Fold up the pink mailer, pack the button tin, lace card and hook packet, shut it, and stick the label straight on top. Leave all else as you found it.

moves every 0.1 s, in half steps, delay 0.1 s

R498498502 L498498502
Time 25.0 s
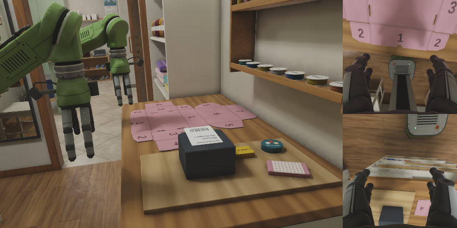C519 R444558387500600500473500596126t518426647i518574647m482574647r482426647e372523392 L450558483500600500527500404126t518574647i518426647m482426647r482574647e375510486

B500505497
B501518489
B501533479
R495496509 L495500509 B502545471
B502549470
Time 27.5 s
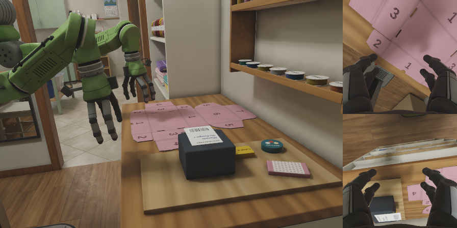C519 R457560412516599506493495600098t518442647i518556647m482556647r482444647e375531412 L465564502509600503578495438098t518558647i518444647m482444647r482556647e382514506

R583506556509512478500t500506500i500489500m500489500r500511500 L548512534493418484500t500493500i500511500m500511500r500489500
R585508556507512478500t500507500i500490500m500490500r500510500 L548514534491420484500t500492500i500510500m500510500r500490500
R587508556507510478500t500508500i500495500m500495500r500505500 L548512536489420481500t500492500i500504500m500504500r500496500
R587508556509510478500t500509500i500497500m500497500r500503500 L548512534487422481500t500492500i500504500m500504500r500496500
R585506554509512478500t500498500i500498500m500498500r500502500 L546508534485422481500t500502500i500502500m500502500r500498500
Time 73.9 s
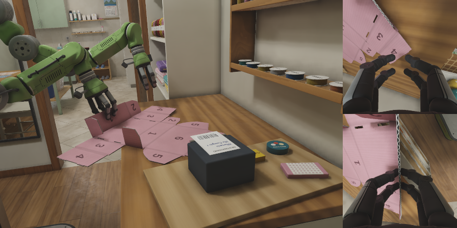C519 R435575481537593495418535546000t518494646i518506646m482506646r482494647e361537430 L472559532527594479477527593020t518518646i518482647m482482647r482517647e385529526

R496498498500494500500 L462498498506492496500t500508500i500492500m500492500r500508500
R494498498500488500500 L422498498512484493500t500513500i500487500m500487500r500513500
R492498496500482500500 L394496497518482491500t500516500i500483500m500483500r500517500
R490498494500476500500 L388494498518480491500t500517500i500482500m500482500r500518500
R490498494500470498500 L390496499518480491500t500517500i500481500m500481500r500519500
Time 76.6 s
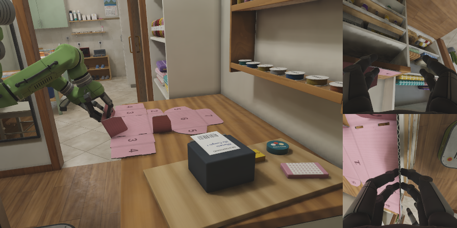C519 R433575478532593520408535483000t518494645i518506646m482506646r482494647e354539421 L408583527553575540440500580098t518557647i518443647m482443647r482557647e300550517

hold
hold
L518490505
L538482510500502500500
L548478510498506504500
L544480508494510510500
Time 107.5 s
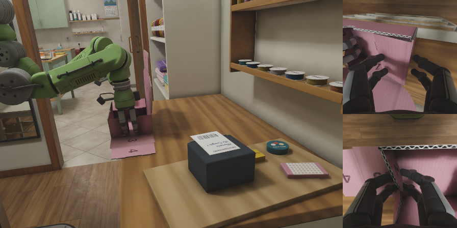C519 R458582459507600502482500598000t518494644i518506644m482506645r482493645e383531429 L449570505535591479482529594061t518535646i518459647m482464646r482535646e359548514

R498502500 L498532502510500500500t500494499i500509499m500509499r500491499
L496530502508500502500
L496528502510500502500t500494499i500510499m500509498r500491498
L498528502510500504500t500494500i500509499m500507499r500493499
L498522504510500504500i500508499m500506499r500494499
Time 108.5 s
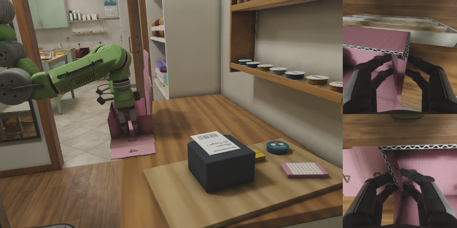C519 R458582459507600502482500598000t518494644i518506644m482506645r482493645e383531429 L449580507532594490481517597027t518520645i518477645m482480645r482518644e357549512

L498496508t500491498i500510498m500513496r500489497
L498496508i500510498m500515496r500489497
L498494506t500492497i500511497m500516494r500488496
Ri500467478r500534478 Lt500491497i500513496m500518494r500488496
L498496504t500490496i500514495m500519492r500487495
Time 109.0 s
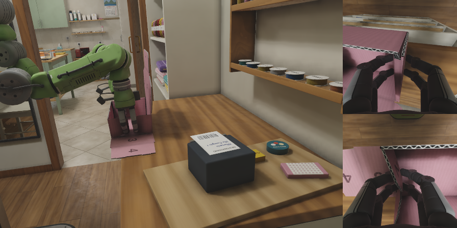C519 R458582459507600502482499598000t518494644i518507644m482506645r482493645e383531429 L449579509532594489481517597022t518518645i518479645m482481646r482515645e357549512

L498496504i500515494m500521491r500486494
L498494502t500489496i500516494m500522491r500484494
Lt500488495i500517493m500523490r500483493
L500498502i500518493m500524490r500482492
L500504502t500487495i500519493m500525489r500481492
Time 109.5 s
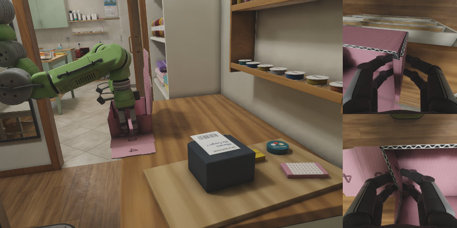C519 R458582459507600502482499598000t518494644i518507644m482506645r482493645e383531429 L448579509532594490481517597020t518517645i518481644m482482645r482514644e357549512

L500510500t500486494i500520492m500526488r500480491
L498514500t500486493r500479490
L498514498t500485493r500479489
L498516498i500512495r500479489
L498518496t500488495m500519491
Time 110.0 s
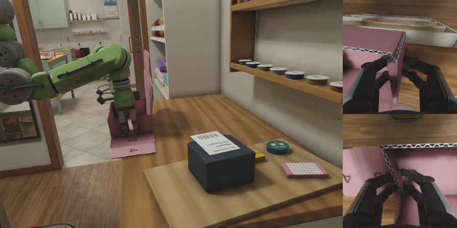C519 R458582459507600502482500598000t518494644i518507644m482506645r482493645e383531429 L449581510532594490481517597005t518512643i518491641m482490642r482509642e356549513

L498522496t500488495i500510496m500521490r500480491
L498524496t500487494i500512495m500522489r500480490
Lt500486493i500516492m500523488r500479489
Lt500486493i500517491r500478488
Lt500485493i500518491m500525487r500477488
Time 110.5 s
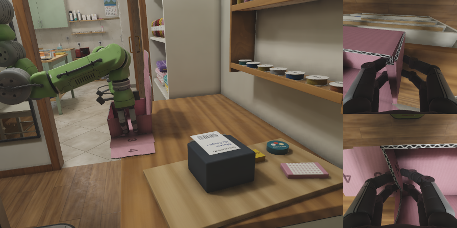C519 R458582459507600502482500598000t518494644i518507644m482506645r482493645e384531429 L449581510533594490482517597004t518511642i518491641m482489642r482509641e356549513

Li500519490m500526486r500476487
L500516498t500492497i500510496m500514494r500487494
Rt501523485m500468479r500533479 L502502500t500500499i500501500m500501500r500499500
Rt500512494i500482491m500482491r500518491 L504496502t500501500i500499500m500499500r500501500
Rt500500501i500499500m500499500r500501500 Lt500501500i500499500m500499500r500501500
Rt500499500i500501500m500501500r500499500 L500498500t500501500i500499500m500499500r500502500
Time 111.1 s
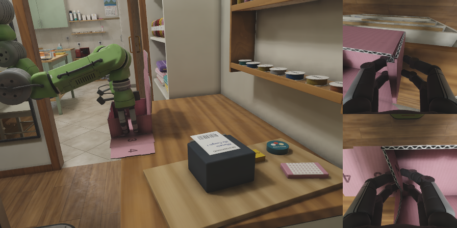C519 R458582459507600502482500598000t517494645i518507645m482507645r482493645e384531429 L449581510532594490481517597008t518513642i518489641m482487643r482510642e357549513

Rt500499500i500501500m500501500r500499500 Lt500502500i500498500m500499500r500502500
Rt500498499i500501499m500501499r500499499 Lt500511502i500489503m500490502r500512503
Ri500501499m500501499r500498499 Lt500512503i500486504m500486503r500513504
Lt500510503m500487503r500513504
R498498500i500501500m500501500r500499500 Lt500505502i500493502m500493502r500508502
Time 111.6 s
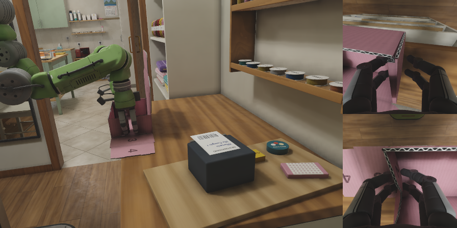C519 R458582459506600501482500598003t517490645i518509644m482509645r482490645e384531429 L449581510532594490481517597032t518525645i518477645m482475646r482523645e357549513

R498484496t501494501i500507501m500507501r500493501 L500494498502502510500t500506501i500492501m500494501r500508501
R499460488t501487502i500514502m500514502r500487502 L504488496505504526500t500511501i500490501m500492500r500510500
R501436484t501492501i500508501m500508501r500493501e506466496 L510484495506506538500i500491501r500509500e550478498
R501422488t500490501i500510501m500510501r500491501 L512482493506506542500m500495500
R500414490t500488500i500512500m500512500r500489500e508476502 L514490493508504536500t500501500e578444492
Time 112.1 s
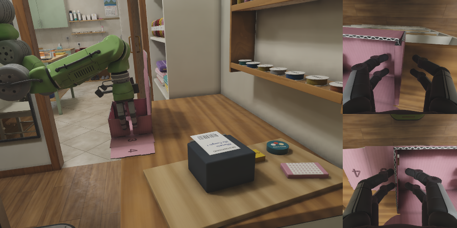C519 R458571457506600502482500598025t518479646i518520646m482520646r482480646e384526429 L450579509509599492482509598054t518536647i518466647m482465646r482535646e371542512

R498412492t500485500i500515501m500516500r500485500 L515504489511502519500
R489428471500504494500m500512500r500488500 L507522488512500507500
R477458437501510484500 L500526492508500500500
R467484408501514476500i500503500 L496524494
R463498398501516472500e408534451 L494524498e496508500
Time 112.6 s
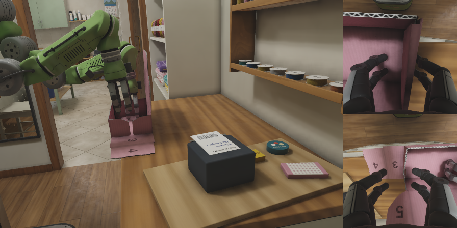C519 R456556448514599502486500599054t518465646i518535647m482535646r482465646e381524426 L453583507500600499482501598055t518536647i518465647m482465646r482535646e377538510

R461514402502518466500e388542454 L494526500502500500500
R456534416500520458500e370564462 L494524502502500502500i500497501m500497501e498512498
R451548432498520454500 Le494502498
R449554447496518452500 Li500495502m500495502
R446558459494518450500
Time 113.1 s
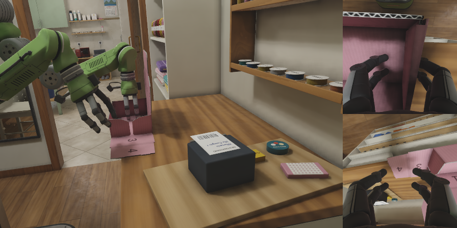C519 R444564424552586497504501600055t518464646i518536647m482535646r482465646e343540413 L453583507501600498482502598053t518536647i518467645m482467645r482535646e377538510

R446562461495518448500 Li500494503m500495502
R452564464496516452500 Lm500494502
R458572468496514458500 Li500494503m500494502
R473576481498510468500 Li500494503m500494502
R488578493499504482500
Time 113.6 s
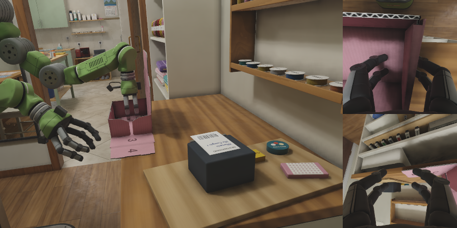C519 R433581416579560486518500598055t518464646i518536647m482535646r482465646e310541404 L453583507501600498482502598054t518536647i518466646m482466646r482535646e377538510

R502576502 Li500493503m500494502
R508576502 Lm500493502
R508560502
R504530502 Li500492503
Lm500492502
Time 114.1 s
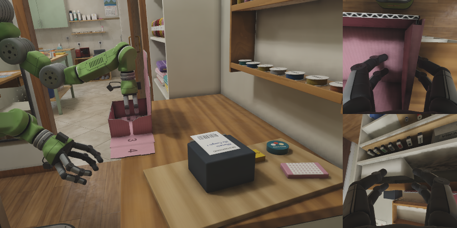C519 R434596416580558485518499598055t518464646i518536647m482535646r482465646e311544404 L453583507501600498482503598054t518536647i518466646m482466646r482535646e377538510

hold
R502500500 Li500491502
Lm500492501
Li500491502m500491501
R504502498
Li500491502
hold
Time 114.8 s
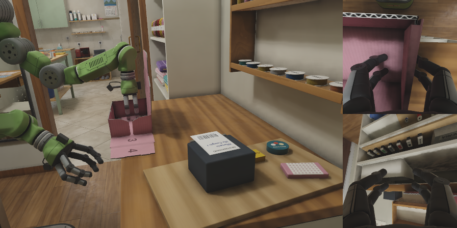C519 R434596416580558485518500598055t518464646i518536647m482535646r482465646e312544404 L453583507501600498482503598055t518536647i518465647m482465647r482535646e377538510

L494526498i500490502m500491501
hold
R506500502
R524500507 Lm500491501
R542498510498500500500
R549494512 Li500490502
R545488512
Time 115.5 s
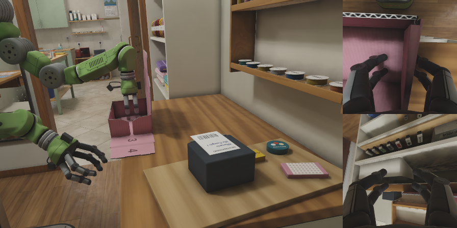C519 R438596417581557485518500598055t518464646i518536647m482535646r482465646e315546405 L453583508501600497482503598055t518536647i518465646m482464647r482535646e377538510

R530470507
R512450503502500502500 Li500489502
R504434504504496506500
R503426512507492510500
R501426524511490515500
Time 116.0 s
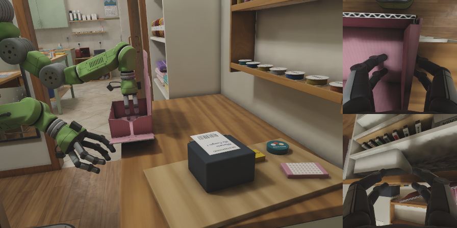C519 R444586419580559486517500598055t518464646i518536647m482535646r482465646e320547407 L453583508501600497482503598055t518536647i518464646m482464647r482535646e377538510

R500432536515490521500
R500442548517486525500
R499450556519482527500m500502500
R497464560519482527500
R495474558517482525500
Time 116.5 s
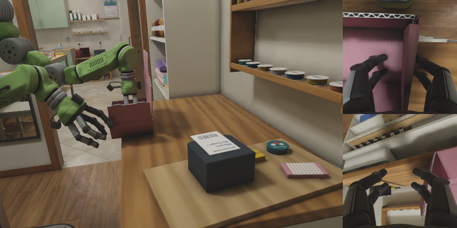C519 R443569431567574505505488599055t518464646i518536647m482534646r482465646e331544410 L453583508501600497482503598056t518536647i518464646m482464647r482535646e377538510

R495484556513484523500m500503501 Lm500493501
R498488544509488522500
R503488488505492526500
R510484428500494532500m500503500
R515486397500492534500m500503500
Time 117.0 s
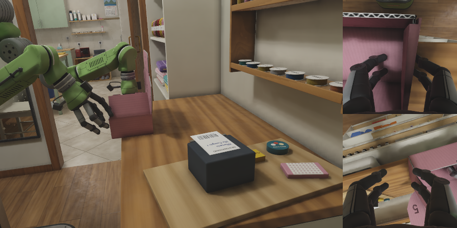C519 R441565437548586518498480598055t518464646i518536647m482536647r482465646e344542414 L453583508501600497482503598056t518536647i518464646m482464647r482535646e377538510

R519494391503490530500
R531512393511484521500
R545528402517480513500
R562532427518480505500m500499499
R574524456514486503500m500498499 Lm500494500
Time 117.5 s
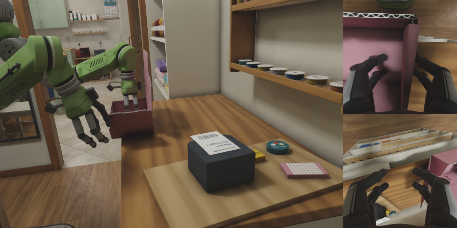C519 R447567414528591529491472596055t518464646i518536647m482538647r482465646e360538411 L453583508501600497482503598056t518536647i518464646m482463647r482535646e377538510

R583514488506492500500
R582506512m500499500
R553502517 Lm500495501
R522500509
L492524500m500496501
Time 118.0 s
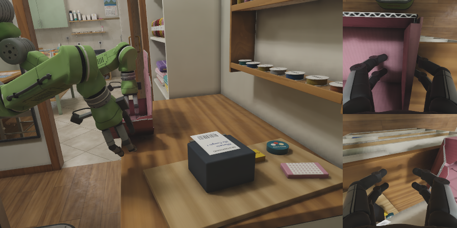C519 R465570410524589537484466593055t518464646i518536647m482536646r482465646e378534405 L453583507501600497482503598055t518536647i518465646m482463646r482535646e377538510

hold
Li500488503m500497502
hold
R500502502
R498502504 Lm500498501
hold
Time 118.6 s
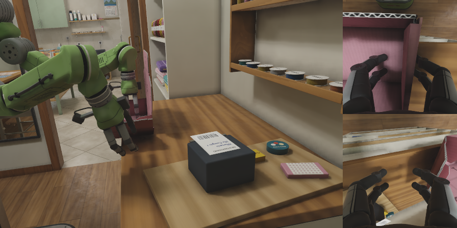C519 R465570410525589537484466593055t518464646i518536647m482536646r482465646e378535406 L453583507501600497482503598055t518536647i518465647m482463647r482535646e377538510

hold
hold
R499488526e498494508 Li500487502m500499501
R495476552e495492516
R495470566500498500500e493492520 Lm500499501e492506496
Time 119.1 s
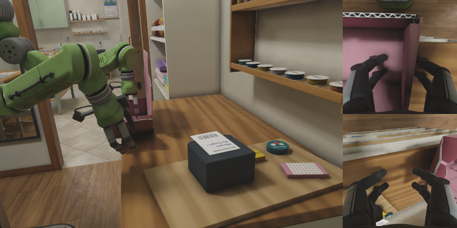C519 R465568414525589537484466593055t518464646i518536647m482536646r482465646e377534406 L453583507501600497482503598055t518536647i518465647m482463647r482535646e377538510

R493472566
R493474564 Lm500500501
R491476562
R491480560 Li500486502
R491484558 Lm500501500
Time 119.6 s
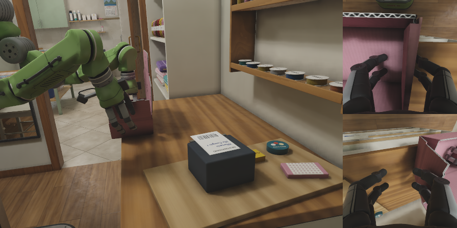C519 R463561430525590537484466593055t518464646i518536647m482536646r482465646e376533411 L453583507501600497482503598055t518536647i518465647m482463647r482535646e377538510

R491490558
R491494554
R492500548
R492506544 Lm500502500
R494508540
